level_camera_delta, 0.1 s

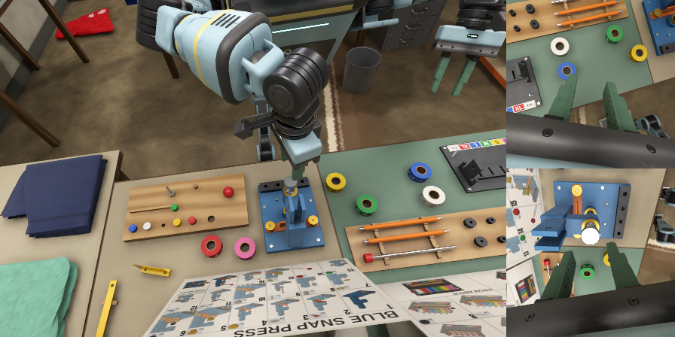R 35 463 296, 0 100 0, -36 0 93, 40. L 393 457 476, -19 85 -49, -93 0 36, 34. Base. Camera 734, -8 84 53, 100 9 0

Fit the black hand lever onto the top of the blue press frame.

R500500500 L500500500500500500500 B504495504
